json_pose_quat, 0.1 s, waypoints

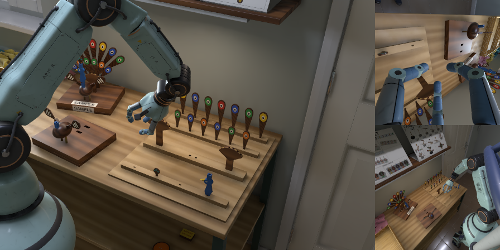R 446 -72 187, 5 58 -81, 58 65 50, 43, tips 0 -29 147, 26 15 147, -26 15 147. Base. Camera -460 -699 919, 74 37 -56, 47 -88 3
{"arm": {"position": [0.446, -0.072, 0.187], "rotation": [0.068, -0.298, -0.905, -0.297], "gripper": 0.043, "thumb": [0.000, -0.029, 0.147], "index": [0.026, 0.015, 0.147], "middle": [-0.026, 0.015, 0.147]}, "base": [0.000, 0.000, 0.000]}

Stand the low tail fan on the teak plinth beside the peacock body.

{"arm": {"position": [0.483, -0.161, 0.207], "rotation": [0.040, -0.286, -0.938, -0.189], "gripper": 0.044}}
